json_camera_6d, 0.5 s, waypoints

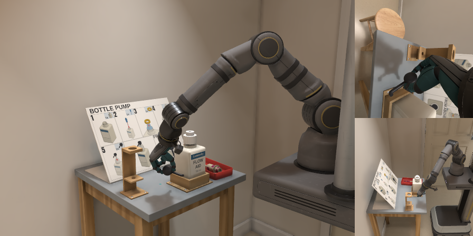R -35 171 1031, 37 76 53, -93 26 27, 17, tips 13 17 104, 13 58 105, 5 37 54. Base. Camera 1263, 0 -98 -20
{"arm": {"position": [-0.035, 0.171, 1.031], "rotation": [-0.068, 0.595, -0.801, -0.926, 0.261, 0.273], "gripper": 0.017, "thumb": [0.013, 0.017, 0.104], "index": [0.013, 0.058, 0.105], "middle": [0.005, 0.037, 0.054]}, "base": [0.000, 0.000, 0.000]}

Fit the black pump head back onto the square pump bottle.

{"arm": {"position": [0.003, 0.027, 1.056], "rotation": [-0.032, -0.140, -0.990, -0.979, 0.205, 0.003], "gripper": 0.002, "thumb": [0.015, 0.037, 0.100], "index": [0.015, 0.041, 0.100], "middle": [0.005, 0.038, 0.052]}, "base": [0.000, 0.000, 0.000]}
